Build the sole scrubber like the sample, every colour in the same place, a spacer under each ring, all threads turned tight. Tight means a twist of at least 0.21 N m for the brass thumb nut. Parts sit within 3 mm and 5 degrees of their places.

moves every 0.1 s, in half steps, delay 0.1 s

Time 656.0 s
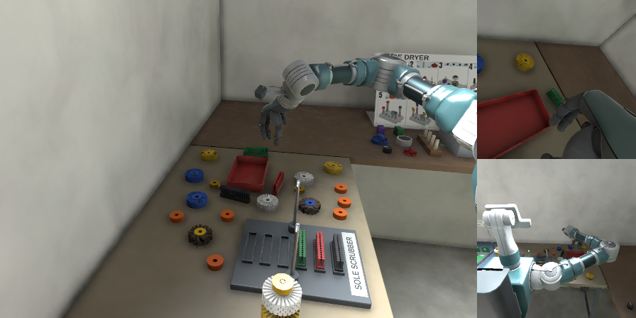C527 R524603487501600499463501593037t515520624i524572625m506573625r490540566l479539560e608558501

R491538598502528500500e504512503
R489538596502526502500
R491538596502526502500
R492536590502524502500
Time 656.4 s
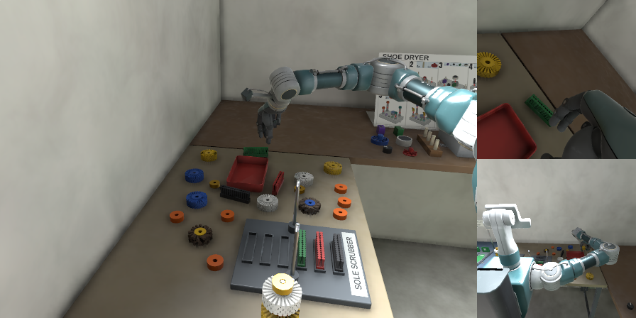C527 R522611505501600499480501598037t515520624i524572625m506573625r490540566l479539560e608560501

R493530574502518502500
R494522554502512500500
R497510528502506500500
hold
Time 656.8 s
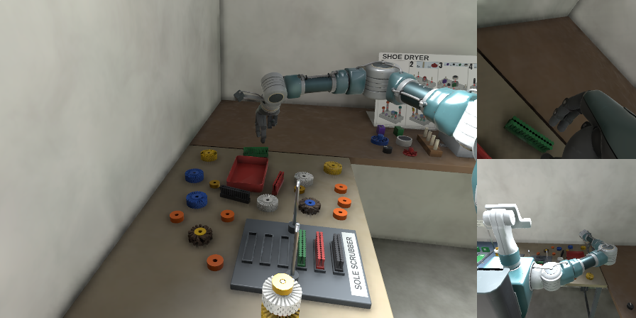C527 R520618523501600500494501600037t515520624i524572625m506573625r490540566l479539560e605562501

hold
hold
R488514498t500502500i500498500m500497500
R476526498t500504500i500496500m500495500
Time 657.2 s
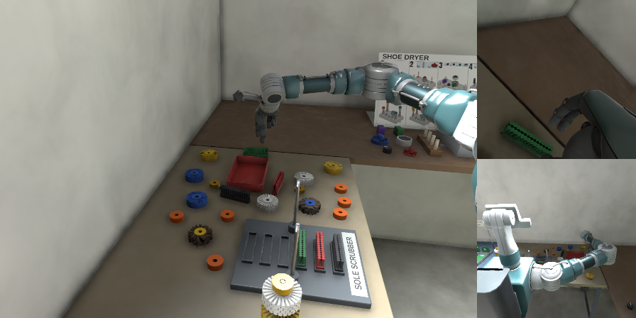C527 R520618523500600500494500600037t515520624i524572625m506573625r490540566l479539560e605562501

R476536498500498500500m500495500
R482536497t500504500i500496500m500495500e481502491
R492534499i500496500m500495500
R496526497502500502500t500503500i500496500m500495500
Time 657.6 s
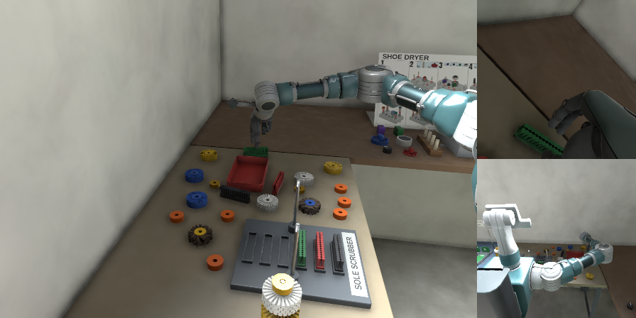C527 R516625523501600500494500600028t515525624i524568625m506567625r490540566l479539560e600564499

R500518498t500503500i500496500m500495500
R502510498t500503500i500496500m500495500
R502504498t500503500i500496500m500495500
Rt500504500i500496500m500495500
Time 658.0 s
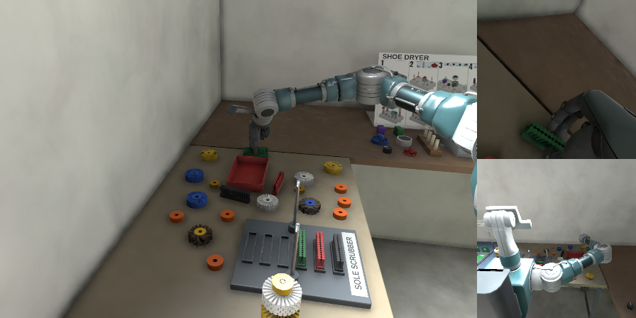C527 R515629523500600500494500600019t515528624i524563625m506561625r490540566l479539560e600565498

Rt500504500i500496500m500495500
Rt500499500i500496500m500500499
Ri500495500m500500499
Rt500504499i500499500m500497499
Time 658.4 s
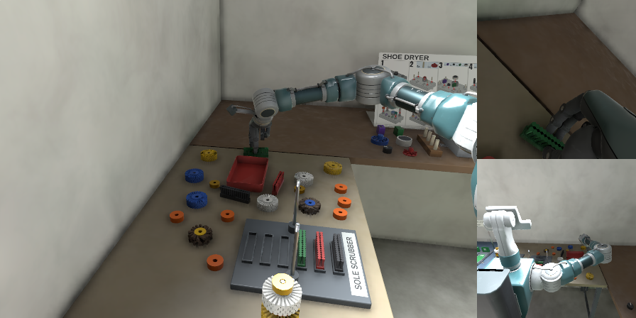C527 R515629523500600500494500600014t515529625i524558625m506557626r490540566l479539560e600565498

R500496498t501511498i499499499m500494499r500500499l500500499
R501472496500498500500t501516496i499497498m500493497r500500497l500500497
R500446490498494498500t501516495i499494497m499492496
R495432462498484498500t501515496i499493498m499491496r500500497l501500497
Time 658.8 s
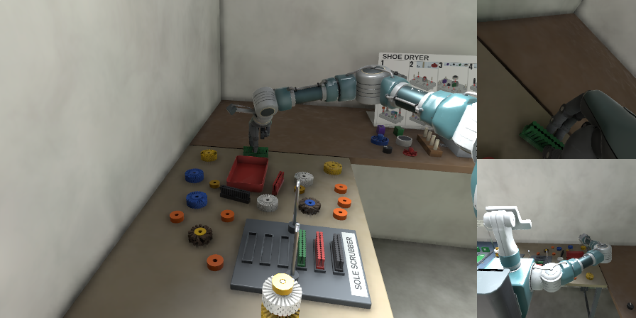C527 R515627523500600500493500600012t515531624i524558625m507557626r490540565l479539558e600564499

R488434433497474495500r500500497
R482452407497468495500l501501498
R478474395497468495500r500500497l500500498e483484491
R477492390497468493500e472482485
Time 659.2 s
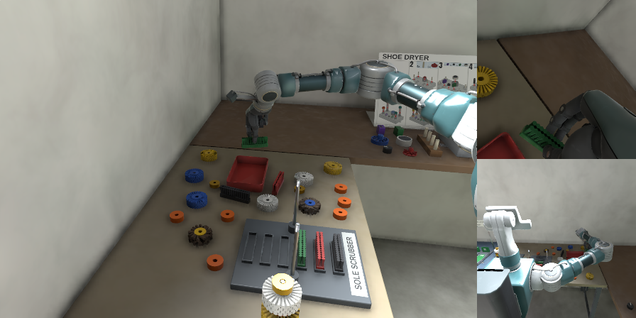C527 R512614511503600498477502597011t515531624i524558625m506556626r490540561l479540555e600561498

R477498388495468493500r500501497l500500498
R477500388495468495500
R480502387495468495500
R484502385495468495500r500501499l500501499e461490477
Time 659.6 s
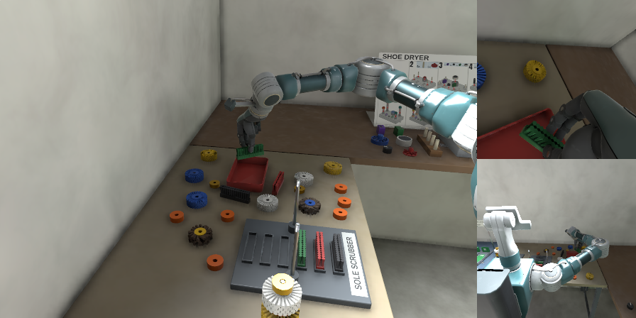C527 R507613485508600497452507588011t515531624i524558625m506556626r490541558l479540553e592558494

R490502386495468493500
R498500388497470495500
R508502388497470495500r499501499l500501499
R514500387495468495500e473492479
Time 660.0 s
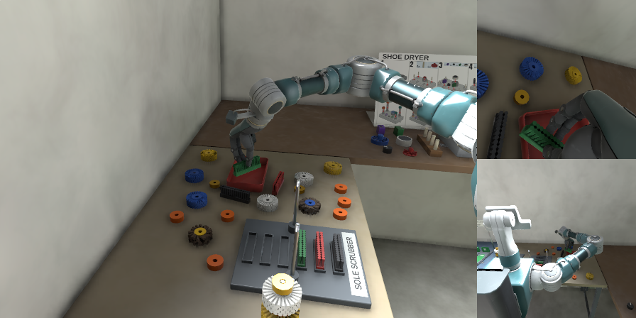C527 R505613464513599496436511576011t515531624i524558625m506556626r490541557l478541552e587557490

R520500388495468493500e472490477
R528500389495468493500e474490477
R532502390495468495500e472494475
R534502390495470495500e470494472
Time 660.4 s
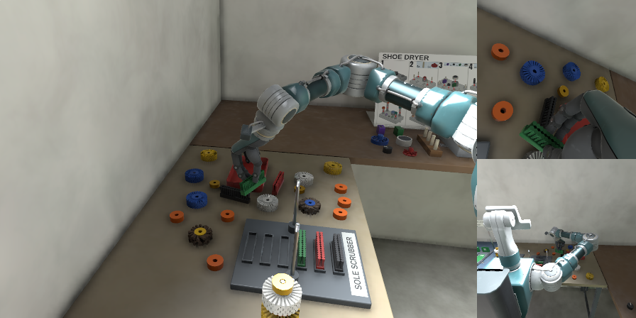C527 R509613440518598497421516559011t515531624i524558625m506556626r490542556l478542551e581555485

R534502390497470495500e467492468
R534502390497468493500
R534502390495468493500
R534506392495470493500
